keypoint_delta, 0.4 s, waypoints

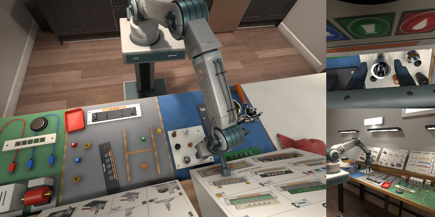R 209 643 159, 0 100 1, -98 0 -21, 52. Base. Camera 707, 5 87 50, 100 -6 0

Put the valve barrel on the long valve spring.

R500500500473500495528500506
